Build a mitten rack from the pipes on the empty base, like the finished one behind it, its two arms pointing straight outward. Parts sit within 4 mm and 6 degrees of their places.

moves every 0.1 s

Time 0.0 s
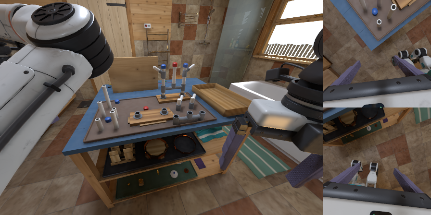C532 R558566283500600500596500473128e622512245 L401557324500600500596500473128e471502301 E515532

hold
R500498500 L500498500
R500493500e500493500 L500493500e500493500
R500486500e500485500 L500486500e500485500
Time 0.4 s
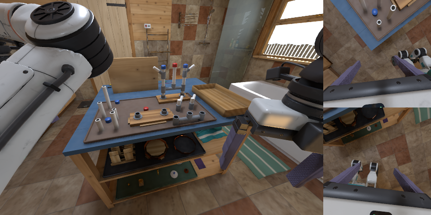C532 R558566283500600500596500473128e622512245 L401556324500600500596500473128e471502301 E515532

R500480500e500480500 L500480500e500480500
R500476500e500478500 L500476500e499479500
R500475500e499478500 L500475500e499478499
R500478500e500480500 L500478500e499479499
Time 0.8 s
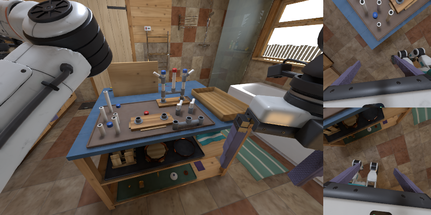C532 R558564283500600500596500473128e621511245 L401555324500600500596500473128e471501300 E515532

R500480500e500481500 L500480500e500481500
R500482500e500481500 L500482500e500482501
R500482500e500481500 L500483500e500481500
R500482500e500481500 L500482500e500481500
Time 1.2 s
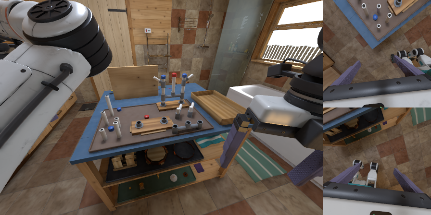C532 R558564283500600500596500473128e621512245 L401555324500600500596500473128e471502300 E515532

R500481500e500481500 L500480500e500481500
R500482500e500481500 L500481500e500481500
R500481500e500481500 L500482500e500481500
R500481500e500481500 L500482500e500481500
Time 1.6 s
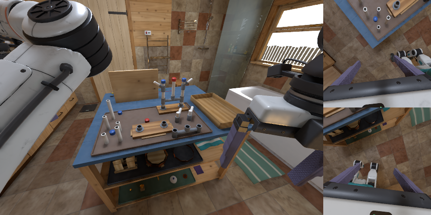C532 R558564283500600500596500473128e621512245 L401555324500600500596500473128e471502300 E515532

R500483500e501482500 L500483500e501482501
R500489500e501484500 L500488500e501484501
R500495500e501492500 L500495500e501491501
R500499500
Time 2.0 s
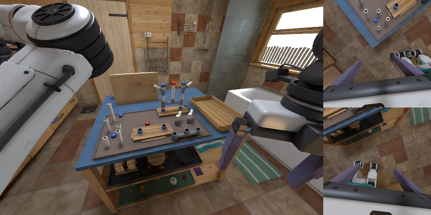C532 R558567283500600500596500473128e622512245 L401557324500600500596500473128e471502301 E515532

hold
hold
hold
B503500500
B513500501
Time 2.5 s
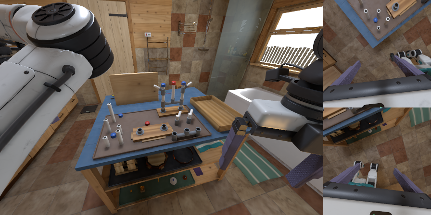C532 R558566283500600500596500473128e622512245 L401557324500600500596500473128e471502301 E515532

B528500501
B542500502
B551500503
B555500503
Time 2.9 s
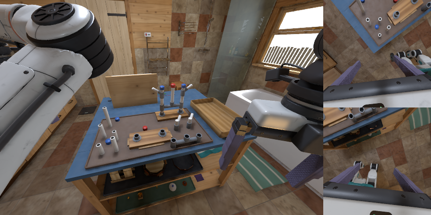C532 R558566283500600500596500473128e622512245 L401557324500600500596500473128e471502301 E515532

B555500503
B550500502
B540500502
B527500501
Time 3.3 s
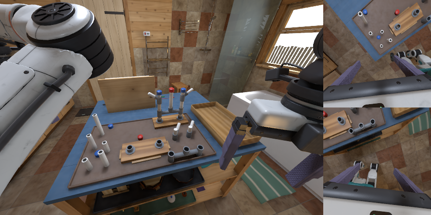C532 R558566283500600500596500473128e621512244 L401557324500600500596500473128e471502300 E515532

B512500501
B504500506
B507500519
L499500500 B515501534
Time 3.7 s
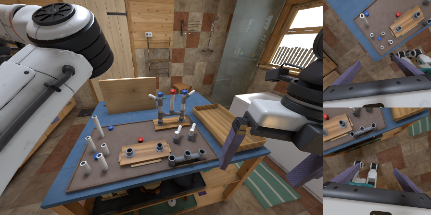C532 R558566284500600500596500473128e622512246 L401557324500600500596500473128e471502302 E515532

B523501547
L499501501 B528501558
R499500501 B531502565
B533502569
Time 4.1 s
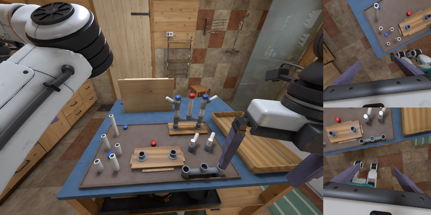C532 R558566284500600500596500473128e621512245 L400557324500600500596500473128e471502301 E515532

B533502569
B531502565
B527502558
B522501549
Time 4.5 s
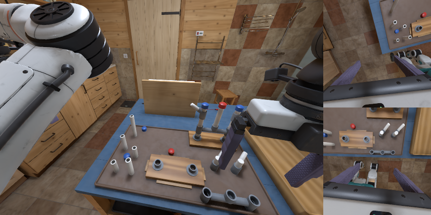C532 R558566284500600500596500473128e621512245 L400557324500600500596500473128e471502300 E515532

B516501536
B510500521
R501500498 L501500500
hold
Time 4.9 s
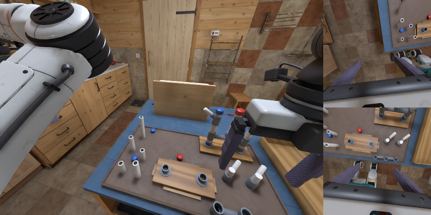C532 R558566283500600500596500473128e622512245 L401557324500600500596500473128e471502300 E515532

R501499499
hold
hold
hold
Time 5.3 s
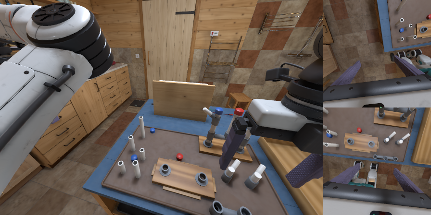C532 R558566283500600500596500473128e622512245 L401557324500600500596500473128e471502301 E515532

hold
E496504
E479522
E454548
E436567
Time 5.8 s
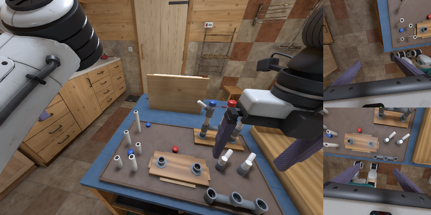C537 R554564288500600500598500481128e620510255 L393555316500600500598500481128e465500299 E511537

E438565
E459543
hold
hold
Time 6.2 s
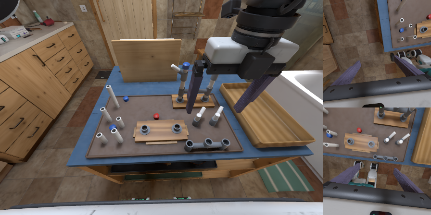C549 R540560300500600500600500502128e612506281 L377551293500600500600500502128e452496291 E499550

hold
hold
hold
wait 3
Le499506504
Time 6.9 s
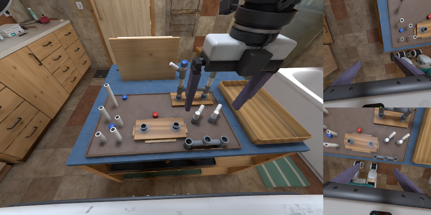C550 R540560300500600500600500503128e611506282 L377551292500600500600500503128e451496291 E498550

hold
hold
hold
R510504499500500500460 L497497489497502501460
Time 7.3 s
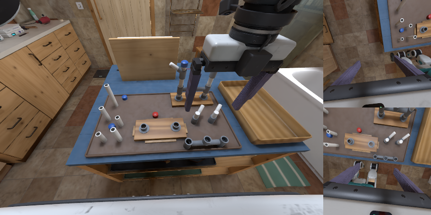C550 R540560300500600500600500503128e612506282 L377551292500600499600500502128e451497292 E498550

R521510498500500500460 L494493476492504503460
R532515496500499500460 L493487464488506504460
R539519496 L493483456485507504500
R542522496500499500460 L495480452484507504500
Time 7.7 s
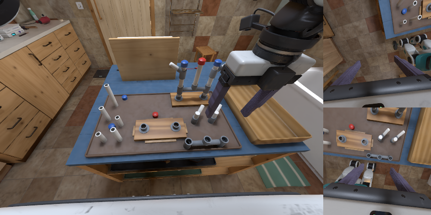C550 R555568299499600500600501504088e623513274 L373544275493598481600506492128e451497292 E498550

R542524496500499500460 L497478452483507503500
R539526496 L501475453482507501500e504498498
R534527496500499499500 L504473454482506500500e504497497
R524525497 L508470455482504498460e504498498
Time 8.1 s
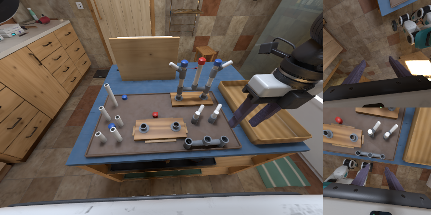C550 R571579297499600500600501505059e634524260 L374533254489590457598503481079e452496291 E498550

R513521499 L511468456482503497460e504498499
R506512500 L514467459482503496500e505499499
L519465461482502494500e506500499
L524463465482500493500e507499498
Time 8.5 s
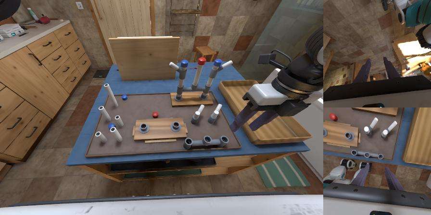C550 R574584296500600500600500505059e636527256 L382517236493576435597490478049e455495290 E498550

L527462468483498492500
L531461472484497492500
L535461477484496491500e504507504
L539462482485494490500e497517510
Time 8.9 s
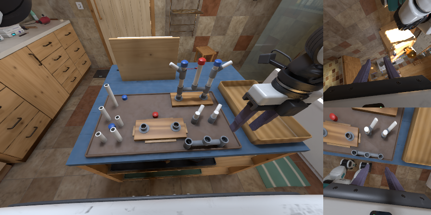C550 R574584296500600500600500505059e636527256 L396500224505558419595473487049e458496290 E498550

L541463487487493489500e490523514
L543464494488491489500e486526515
L546466499489489489500e484527515
L548470506490488489500e482527513
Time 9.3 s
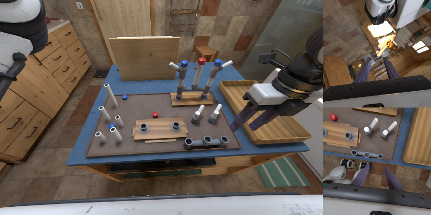C550 R574584296500600500600500505059e636527256 L416484222525541413590457506049e453506296 E498550

L548473512492487490500e486524510
L548476519494486490500e487519507
L548480524495485491500e487518506
L546486530497484492500e481521506
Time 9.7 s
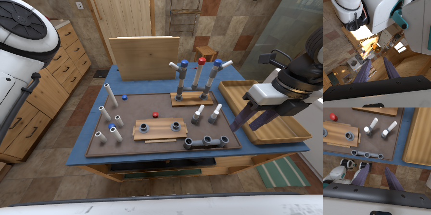C550 R574583296500600500600500505059e636527256 L438474231548529417580447528049e447515299 E498550

L544490535498483494500e474525506
L541496540500483495500e469526504
L537502543502483496500e466524501
L532507547503483498500e463523498
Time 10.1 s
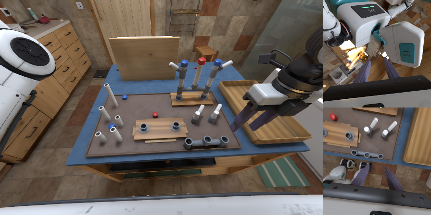C550 R574583296500600500600500505059e636527256 L456473249569526432567441545049e435526301 E498550

L527512549504483499500e461521495
L521519549506483501500e461520492
Re500498500 L517524549507484503500e462517488
L512529547508486504500e462514487
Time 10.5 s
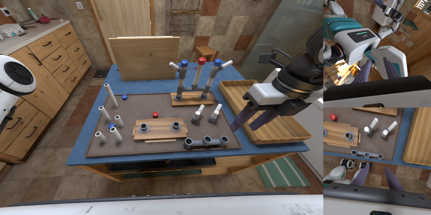C550 R574583297500600500600500505059e636527256 L466483271582533453557438554049e419534298 E498550

L507534545510488506500e463511485
L503539542511491508500e465510483
L502542538512494509500e469507483
L501545534512497510500e472504483
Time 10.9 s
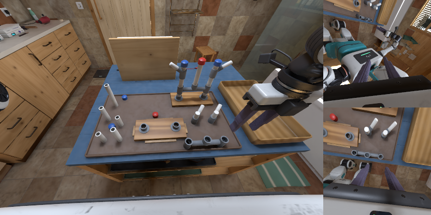C550 R574583297500600500600500505059e636527256 L467498287582548468558436551049e404539291 E498550

L500547530512499511500e476502484
L499549527512501512500e478501484
L499551524512503513500e480496485
L498551523512505514500e484494487
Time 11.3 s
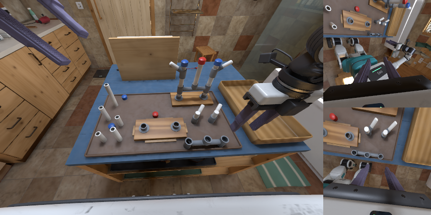C550 R574583296500600500600500505059e636526256 L467523300568569477572441537049e394538284 E498550

L497550522511506514500e487492489
L495550520510507513500e488491490
L493550520510508513500e492492493
Re500499500 L492549520510509514500e494490494
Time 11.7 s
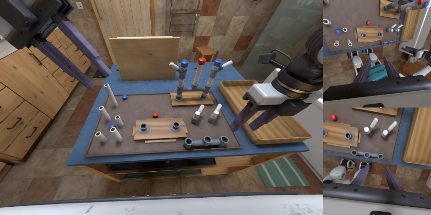C550 R574583296500600500600500505059e636527256 L465543308553583481585451521049e390536280 E498550

Re500501500 L490549520509509514500e495490495
L488549520509509513500e498498498
L487548520509510512500e500500500
L485548520508510513500e501501501
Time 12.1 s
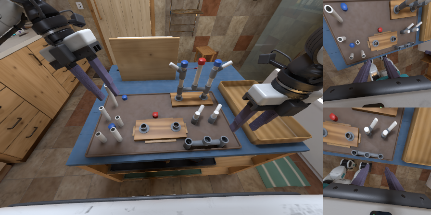C550 R574584296500600500600500505059e636527256 L459568318530595488595470500049e389534280 E498550

L483548520508510513500
L483548519508511512500
L482547519507511512500
L480547519507512512500
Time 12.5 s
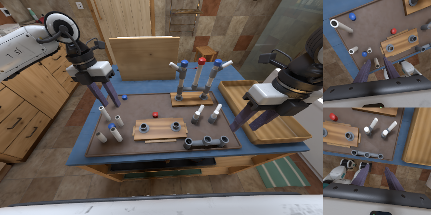C550 R574583296500600500600500505059e636527256 L451589327510599495597489480049e391538281 E498550

L481546518507511511500
L488544511505507507500
L495540504502503504500
L498530501
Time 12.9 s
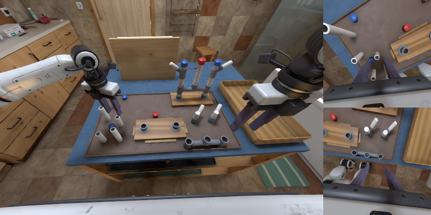C550 R574583296500600500600500505059e636527256 L447606331500600499596500471049e391545281 E498550

L500519501
L500511500
L500505500
hold
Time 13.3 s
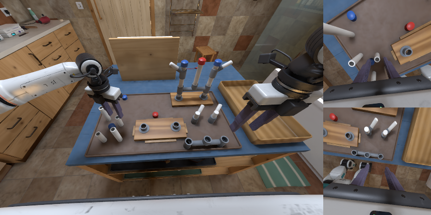C550 R574583296500600500600500505059e636527256 L447612331500600500596500471049e392547281 E498550

hold
hold
L500509500
L500518499
L500525499
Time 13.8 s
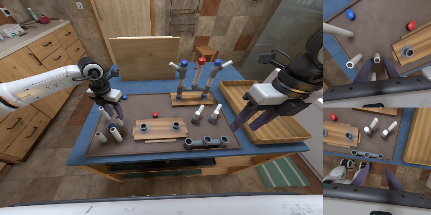C550 R574583296500600500600500505059e636527256 L447616331500600500596500471049e392549281 E498550

L500527500
L500522500
L500513500
L500506500
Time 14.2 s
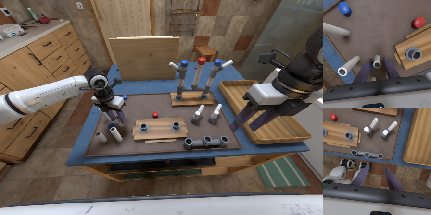C550 R574583296500600500600500505059e636527256 L447625331500600500596500471049e392552280 E498550

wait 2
L500500500500500500460
L500500500500500500460
L500500500500500500460
hold
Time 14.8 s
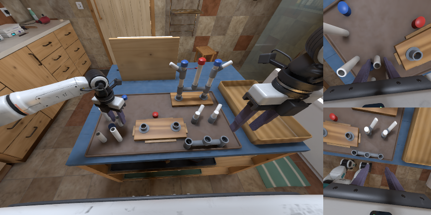C550 R574583296500600500600500505059e636527256 L447626331500600500596500471044e392553280 E498550

hold
L500500500500500500467
hold
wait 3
L500493500
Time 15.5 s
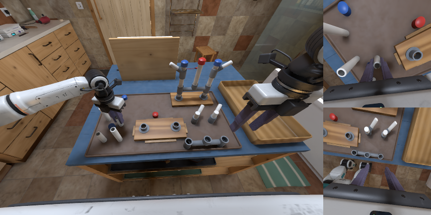C550 R574583296500600500600500505059e636527256 L447626331500600500596500471024e392553280 E498550

L500485500
L500480500
L501477500
L509476499
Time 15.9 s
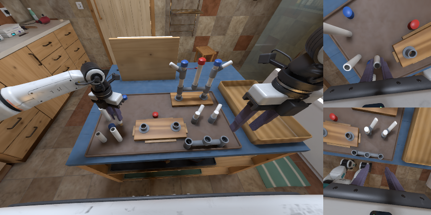C550 R574583296500600500600500505059e636527256 L447619331500600500596500471024e392550280 E498550

L519477498
L533480497500499500500e518491517
L544483497500498500500e525492521
L548487496
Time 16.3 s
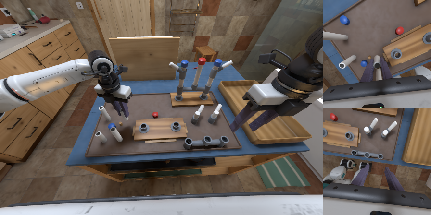C550 R574584296500600500600500505059e636527256 L460609330499600500596501473024e399546287 E498550

L549490495500499499500
L550492496500498499500
L550494496500498500500
L550495495500499500500
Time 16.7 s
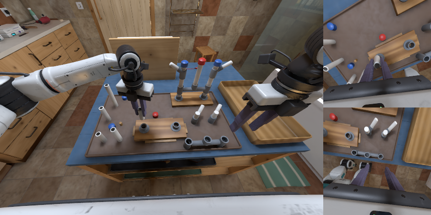C550 R574584296500600500600500505059e636527256 L483605328499600500597501475024e415545296 E498550

L550496495500498499500
L550497496
L550499496500499500500
L550501496501499500500
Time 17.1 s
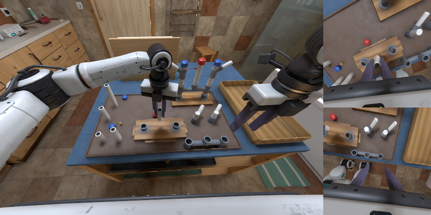C550 R574584296500600500600500505059e636527256 L502604326500600499597500477024e435544301 E498550

L548504496501498499500
L539507497
L527511498
L513512499
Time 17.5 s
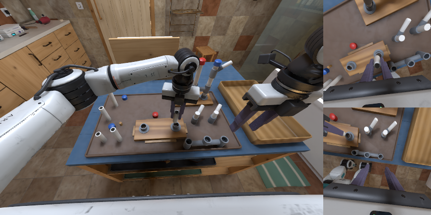C550 R574584296500600500600500505059e636527256 L521606324500600499598500479024e451545301 E498550

L504511500
L500508500
L499505500
hold
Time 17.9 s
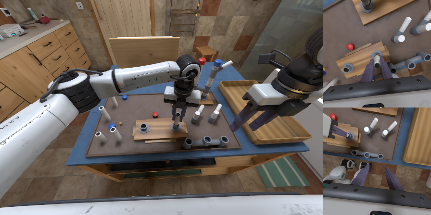C550 R574584296500600500600500505059e636527256 L523610324500600500598500479024e452546301 E498550

L500501500
hold
hold
L500503500500499501500
L501506499
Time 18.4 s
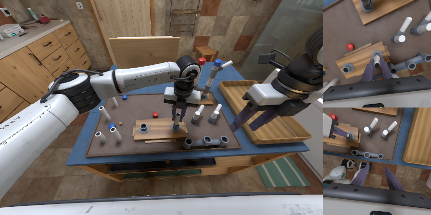C550 R574584296500600500600500505059e636527256 L523611324500600500598500479024e452547301 E498550

L500507499500497500500
L500507500500495500500
L500506501500490500500
L500506500500485500500
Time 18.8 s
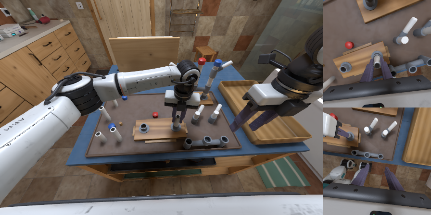C550 R574584296500600500600500505059e636527256 L523615324499600500599501488024e453548301 E498550

L500509500500485500500
L500512500500488500500
L500513500
L500512500
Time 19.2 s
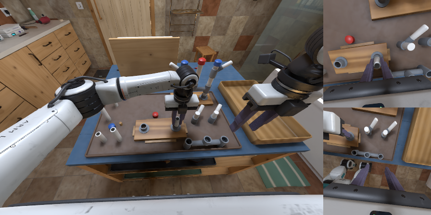C550 R574584296500600500600500505059e636527256 L523619324499600499600501505024e453551300 E498550

L500507500
hold
hold
L500500500
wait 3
L500500500500500500521
hold
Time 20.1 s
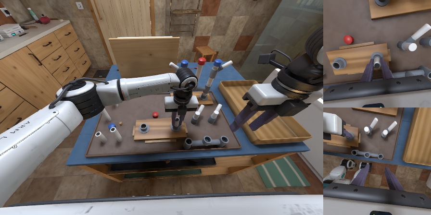C550 R574584296500600500600500505059e636527256 L523621324499600500600501505024e453552300 E498550

hold
hold
hold
hold
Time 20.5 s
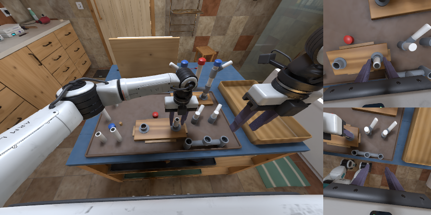C550 R574584296500600500600500505059e636527256 L523621324499600500600501505045e453552300 E498550

L500497500
L500490500
L500481500
L500474500
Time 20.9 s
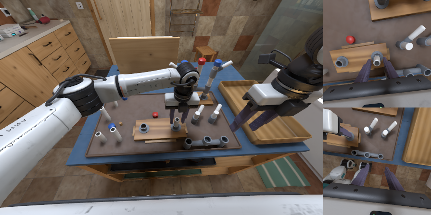C550 R574584296500600500600500505059e636527256 L523615324499600500600501505045e453549301 E498550

L496472499500499500504
L485477497
L471484495
L459487493
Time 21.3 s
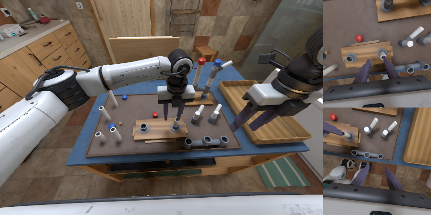C550 R574584296500600500600500505059e636527256 L514605322500600500600500506049e445545302 E498550

L451489491
L448492491
L447494490
L447495490
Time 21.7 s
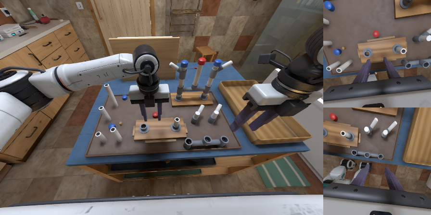C550 R574584296500600500600500505059e636527256 L491602318500600500600500506049e422544299 E498550

L447496490
L447498491499501500500
L447499491
L447499490
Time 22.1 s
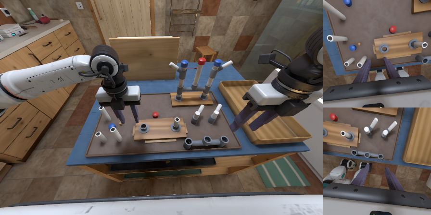C550 R574584296500600500600500505059e636527256 L467600314501600500600499505049e400544288 E498550

L447500490
L447502491
L448505491
L449509491500500501500
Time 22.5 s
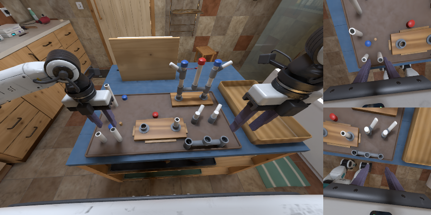C550 R574584296500600500600500505059e636527256 L447601311501600500600499505049e383543272 E498550

L453513492
L465518494
L478519496
L490516499
